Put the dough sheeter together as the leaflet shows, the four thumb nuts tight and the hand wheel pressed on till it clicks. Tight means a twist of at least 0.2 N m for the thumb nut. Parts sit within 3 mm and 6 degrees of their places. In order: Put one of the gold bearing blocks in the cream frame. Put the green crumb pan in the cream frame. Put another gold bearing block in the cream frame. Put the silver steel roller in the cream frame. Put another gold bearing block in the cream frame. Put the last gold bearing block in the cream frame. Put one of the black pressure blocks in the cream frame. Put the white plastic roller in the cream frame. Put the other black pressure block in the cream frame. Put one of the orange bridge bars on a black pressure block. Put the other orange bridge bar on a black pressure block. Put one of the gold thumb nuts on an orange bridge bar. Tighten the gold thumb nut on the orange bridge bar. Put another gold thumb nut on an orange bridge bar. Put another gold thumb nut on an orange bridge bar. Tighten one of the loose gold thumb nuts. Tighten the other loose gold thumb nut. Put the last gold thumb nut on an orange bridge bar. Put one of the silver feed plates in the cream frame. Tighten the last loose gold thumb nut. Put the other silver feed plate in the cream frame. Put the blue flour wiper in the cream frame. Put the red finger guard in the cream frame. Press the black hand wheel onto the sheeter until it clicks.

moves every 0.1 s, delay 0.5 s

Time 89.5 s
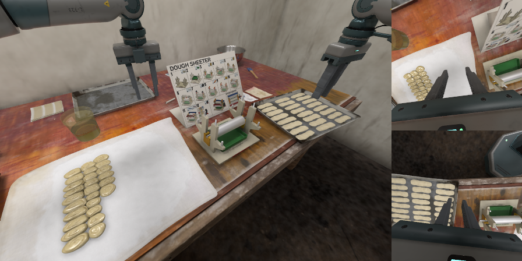C542 R614573379499600500408500462030e638517296 L455573381500600500593500537053e394508322 E500542

B464538568
B460542574
B457545579
B455546582
B454547584
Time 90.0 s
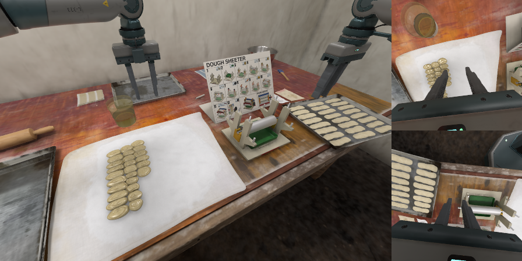C542 R613573379500600500408500462030e641516295 L455573381500600500593500537053e398508325 E500542

B454548585
B454548585
B455546583
B456545580
B459543576
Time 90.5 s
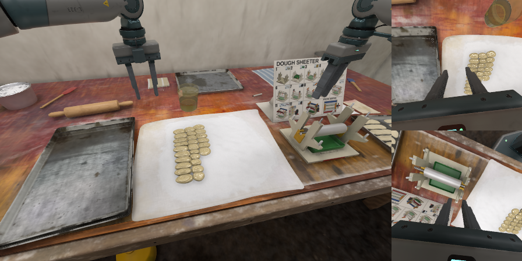C542 R614573379500600500408500462030e643517294 L456573381500600499593500537053e400508326 E500542

B462540571
B466536564
B470532557
B475528548
B480523539
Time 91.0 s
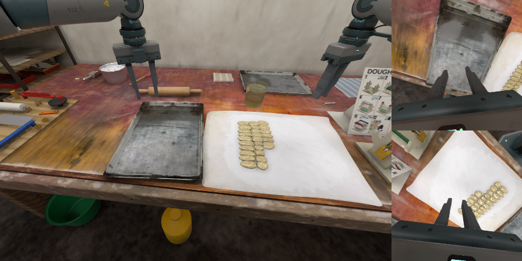C542 R614573379500600500408500462030e643517295 L456573381500600500593500537053e400508326 E500542

B485517529
B490511520
B495506510
B500503503
B503504500
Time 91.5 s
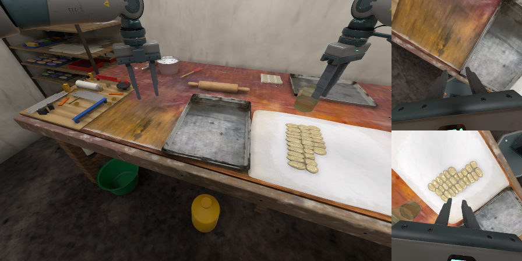C542 R614573379500600500408500462030e641517297 L456573381501600500593499537053e397508325 E500542

B506508500
L498499499 B508513500
B511517501
B514521502
B516525502
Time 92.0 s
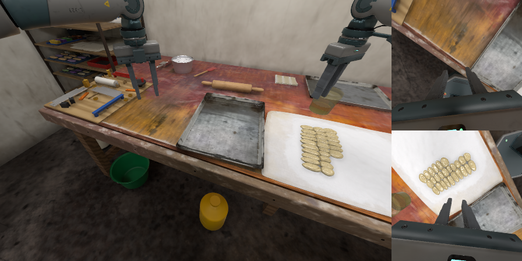C542 R614573379500600501408500462030e638517298 L456573382500600500593500537053e394508322 E500542

B519528502
B521532502
B523535503
B525539503
B528542504
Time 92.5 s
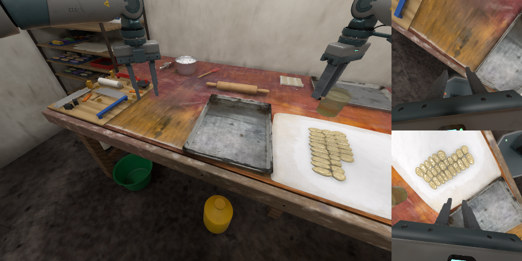C542 R614573379500600501408500462030e639517297 L456573382500600500593500537053e395508322 E500542

B530546504
B531548504
B533551504
B535553505
B536556505
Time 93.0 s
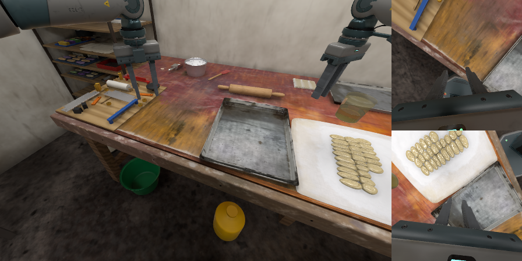C542 R614573379500600501408500462030e639517296 L456573381500600500593500537053e396508321 E500542

B537558505
B539560505
B540562505
B541563506
B542564506
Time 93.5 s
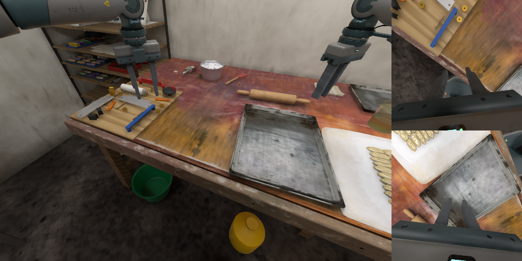C542 R614573379500600501408500462030e640517295 L456573381500600500593500537053e397508320 E500542

B543565506
B543566505
B543566505
B543567506
B543567506
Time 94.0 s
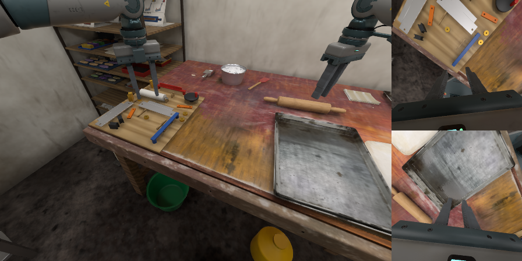C542 R614573379500600500408500462030e641517295 L456573381500600500593500537053e398508320 E500542

B543566506
B542565506
B542565506
B541564505
B541562505
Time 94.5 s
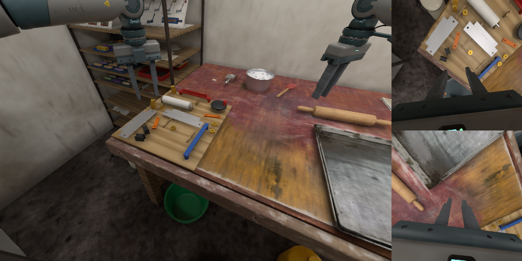C542 R614573379500600500408500462030e641517295 L456573381500600500593500537053e398508320 E500542

B539561505
B538559505
B537557505
B536554505
B534552504
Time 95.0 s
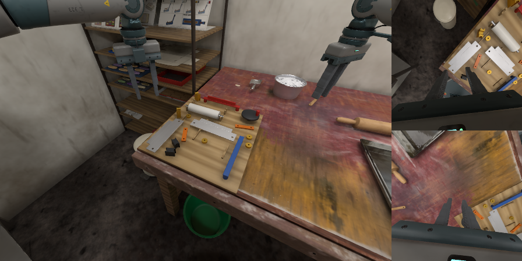C542 R614573379500600500408500462030e641517295 L456573381500600500593500537053e398508320 E500542

B532550504
B531547504
B529544504
B526541504
B524538503
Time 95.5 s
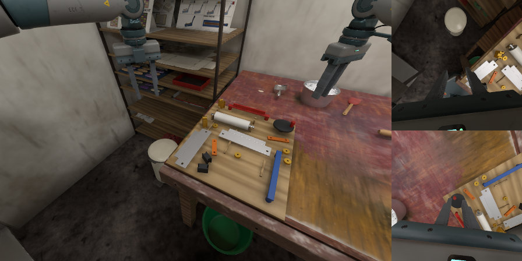C542 R614573379500600500408500462030e641517295 L456573381500600500593500537053e397508320 E500542

B522534503
B520530502
B517526502
B515523502
B512519502
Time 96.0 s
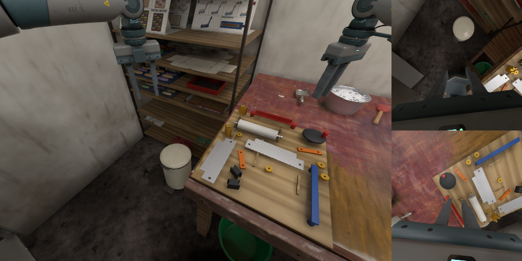C542 R614573379500600500408500462030e640517295 L456573381500600500593500537053e396508320 E500542

B510515501
B507511501
B505507501
hold
hold
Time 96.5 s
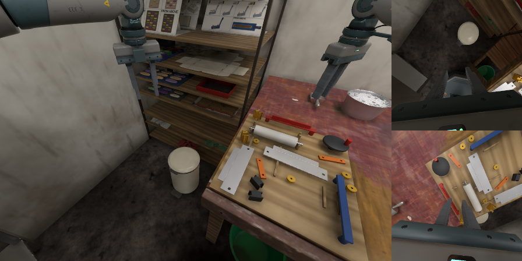C542 R614573379500600500408500462030e639517296 L456573381500600500593500537053e395508321 E500542

hold
hold
hold
hold
R493504506500500500530
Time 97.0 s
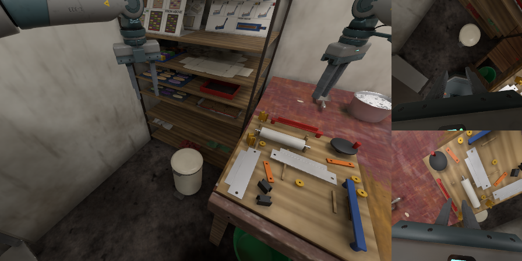C542 R614573379500600500408500462030e638517297 L456573381500600500593500537053e394508322 E500542

R487511514
R476522527
R467531538
R460538546
R458540550
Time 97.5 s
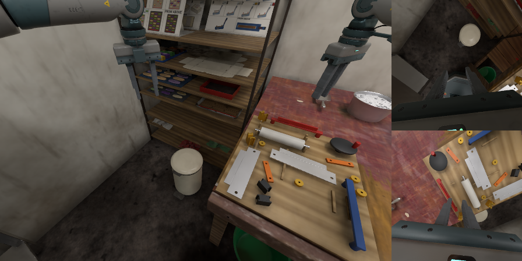C542 R614573379500600500408500462033e638517297 L456573381500600500593500537053e394508322 E500542

R457541551
R458541549501499499500
R463545542
R470548534
R481545521501500500500
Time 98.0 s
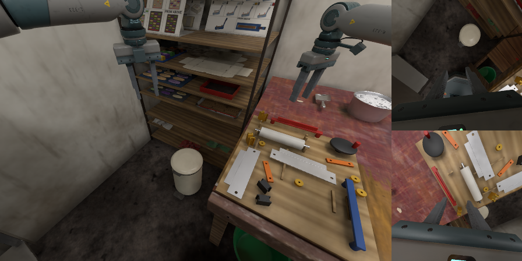C542 R603584393500600500408499462060e629520308 L456573381500600500593500537053e394508322 E500542

R491538510
R497523503
R500511500
hold
hold
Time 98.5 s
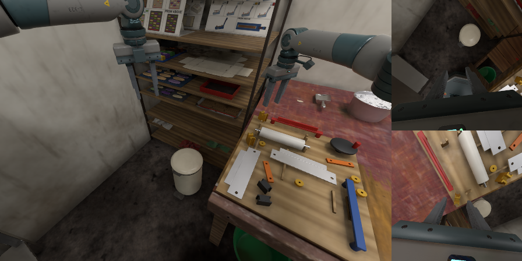C542 R589602411500600499408500461060e609530326 L456573381500600500593500537053e394508322 E500542

hold
hold
hold
R500506497500499500475
R500512497500498500500e497506502
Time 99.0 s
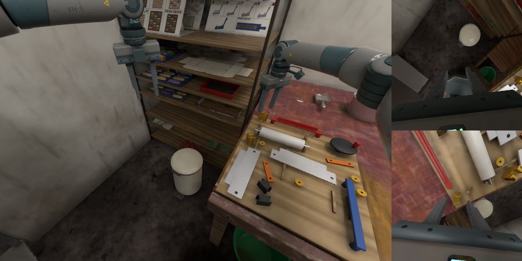C542 R587611413500600500408500461060e606536329 L456573381500600500593500537053e394508322 E500542

R500520497
R500522498
R500519498
R500514499
R500508498
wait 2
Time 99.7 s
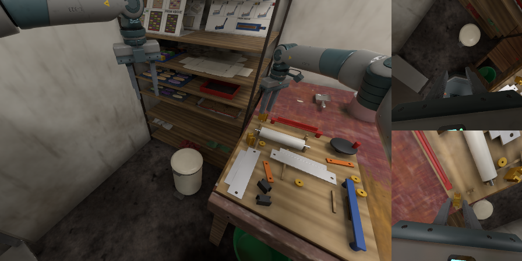C542 R587614412500600500408500460035e607537329 L456573381500600500593500537053e394508322 E500542

R499499499500500499465
hold
hold
hold
hold
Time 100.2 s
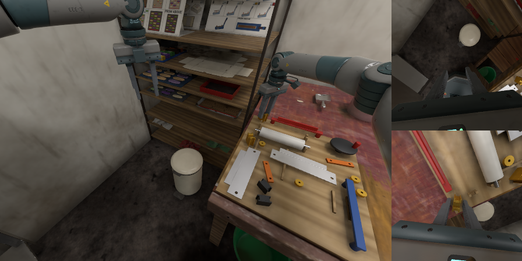C542 R587620412500600500409500460035e607540330 L456573381500600500593500537053e394508322 E500542

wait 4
R499499499
hold
hold
R499490499
R500479499
R500459499
R500443497
R500431489
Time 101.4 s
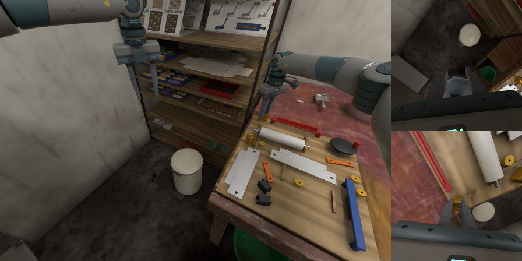C542 R587620412501600500409500460021e607540330 L456573381500600500593500537053e394508322 E500542

R499428478
R500433460e526460473
R500439444e537460463
R500445433e543464457
R500449431e541470455
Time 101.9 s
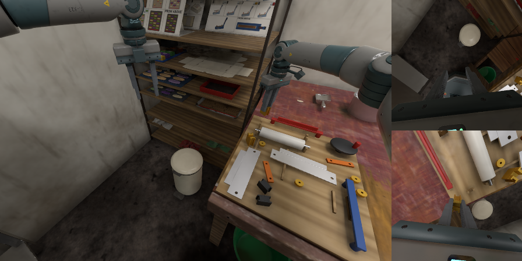C542 R587608412501600500409501460021e606535329 L456573381500600500593500537053e394508321 E500542

R500458440499500501500e531478464
R500468454
R499481472
hold
hold
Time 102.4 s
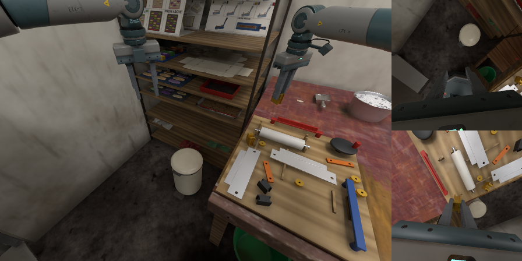C542 R587582394501600501409501460021e618519317 L456573381500600500593500537053e394508322 E500542

hold
hold
hold
B498497497
R499498498 B492489486
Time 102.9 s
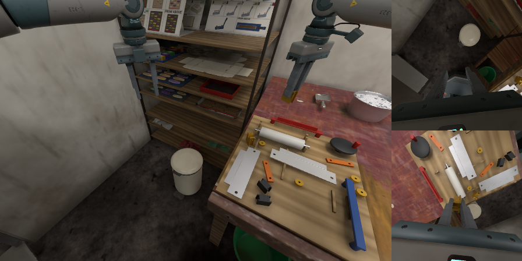C542 R587572380500600500409500459021e628512305 L456573381500600500593500537053e394508322 E500542

B484478472
B475466457
B468457446
B463452439
B461450436
R497498499 B462452437
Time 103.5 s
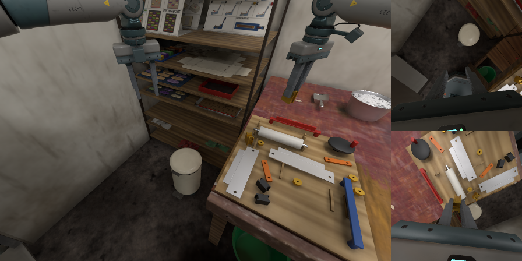C542 R587572380501600499409501459021e629512304 L456573381501600499593499537053e396508321 E500542

B466456442
B471463451
B479472463
B488484478
hold
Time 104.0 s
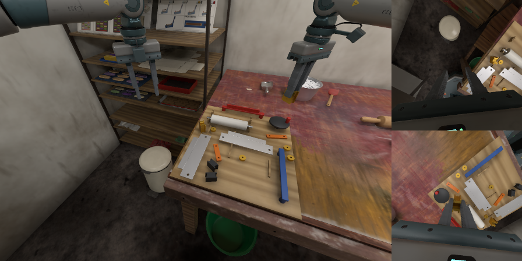C542 R587572379500600500409500460021e628512304 L456573381500600500593500537053e393507321 E500542

hold
hold
hold
hold
hold
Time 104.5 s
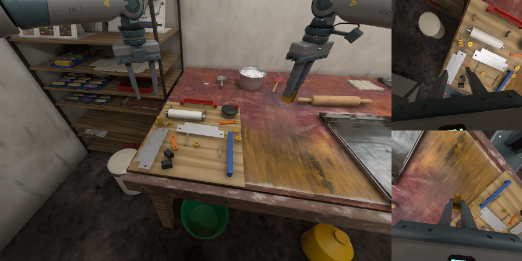C542 R586572380499600500409500460021e626512306 L455573382499600500593501537053e392508323 E500542

hold
hold
L498507505500500500507
L498516511
R500498498 L498531523
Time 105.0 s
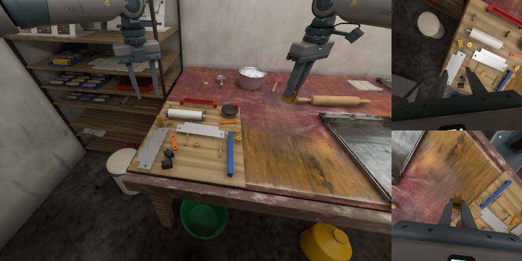C542 R587572380500600500409500459021e628512305 L456573381500600500593500537053e394508322 E500542

L498544533500499500500
L497553540
L496558542
L497558538501499500500
L497557532
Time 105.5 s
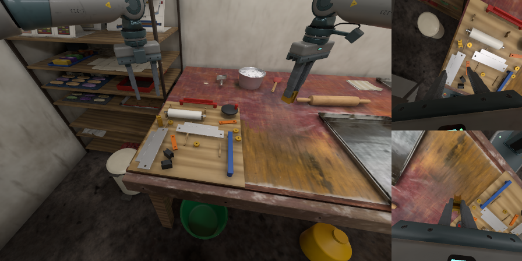C542 R587572380500600500409500459021e628512305 L456575383500600500593500537060e395509323 E500542

L498548522
L498538512
L499523504
hold
L499503499
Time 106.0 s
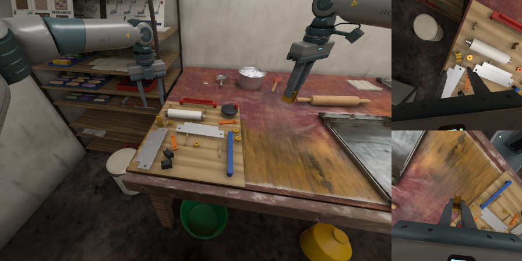C542 R587572380500600500409500459021e628512305 L455595398500600499593501538060e402522331 E500542

hold
hold
hold
L500506499500499500475
L500513498
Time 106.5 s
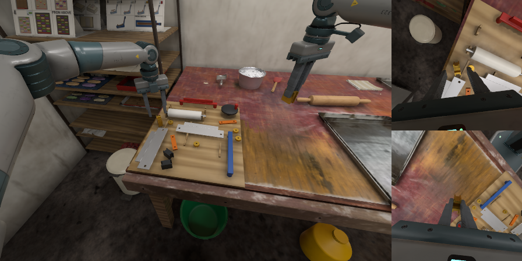C542 R587572379500600500409500459021e628512305 L455610404500600499592500538060e405531335 E500542

L500520498
L500522499
L500519499e504510503
L500515499
hold
hold
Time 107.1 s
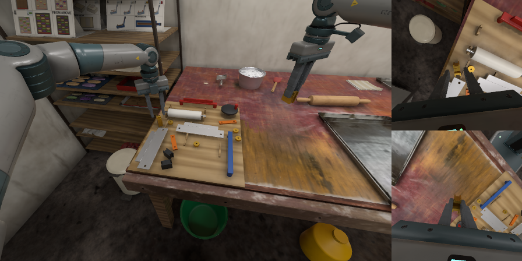C542 R587572379500600500409500459021e628512305 L455612404500600500592500539035e405532335 E500542

L499500498
L499500498501501500465
hold
L499499499
hold
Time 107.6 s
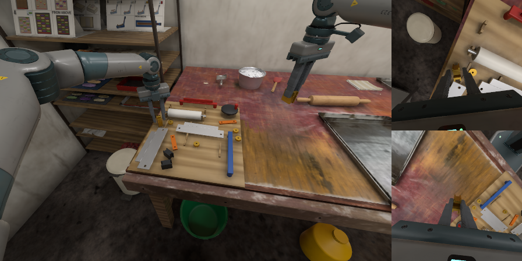C542 R587572379500600500409500459021e628512305 L455620404500600500592500539035e405536336 E500542

hold
hold
L499491499
L499480499
L499461499
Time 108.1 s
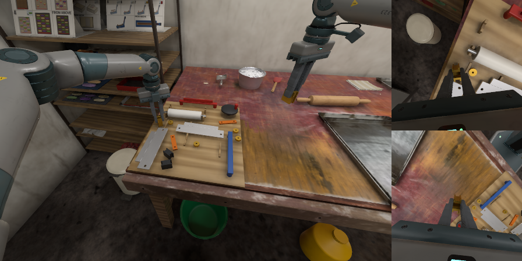C542 R587572379500600500409500459021e628512305 L455620404500600500592500538021e405535336 E500542

L500445497500499499500
L502433492500498499500
L505428484500495500500
L510432468499491500500
L515438453499485500500e491457481
L519443442499482500500
L519447439499481500500
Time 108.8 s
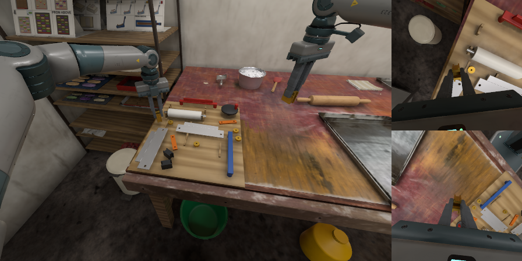C542 R587572379500600500409500459021e628512304 L455611404500600500592500538021e405531335 E500542

L517456447499484500500
L512467459499488500500
L507481475499492500500
hold
hold
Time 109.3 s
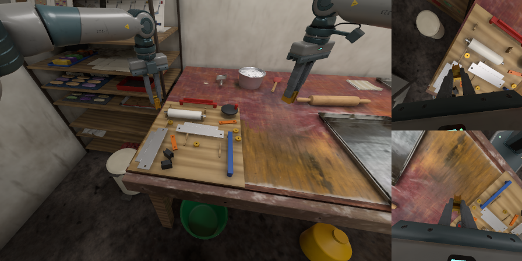C542 R587572379500600500409500459021e628512305 L459584391500600501586499551021e401514328 E500542

hold
hold
hold
B500497499
L499498499 B500493498
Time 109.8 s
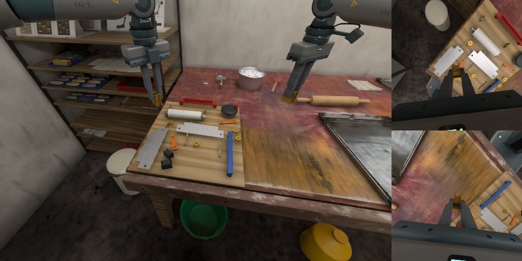C542 R587572380500600500409500459021e628512305 L464572376500600500576500565021e398504322 E500542

B500487498
B500482497
B500476497
B500471496
B500466495
B500461494
